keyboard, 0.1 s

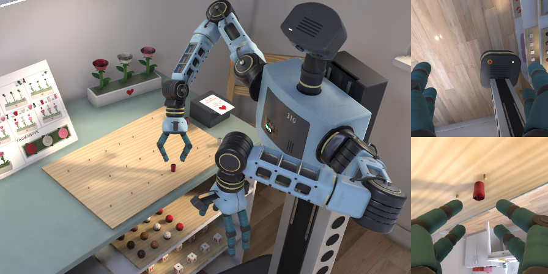R -13 1141 1376, 4 87 -50, 100 0 9, 39, tips 19 -28 131, 19 28 131, -19 27 131, -19 -27 131. L 113 902 847, 0 100 0, -49 0 87, 112, tips 19 66 131, 19 -66 131, -19 -66 131, -19 66 131. Base. Camera 2012, 5 61 79, 100 -8 0

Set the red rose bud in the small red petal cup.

R> f2 s2 x9 thumb 0 3 0 index 0 -2 0 middle 0 -2 0 ring 0 3 0
